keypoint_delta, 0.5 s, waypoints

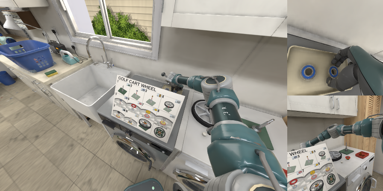R 277 583 637, 2 100 2, 80 -3 60, 37, tips 16 21 125, 24 73 125, 6 72 125, -10 41 66, -22 39 60. Base. Camera 1452, 0 71 71, 100 0 0

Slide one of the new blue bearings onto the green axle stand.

R500501498508500504496500494t499502500i500492500m501498500r500500499l500500500 B500500500
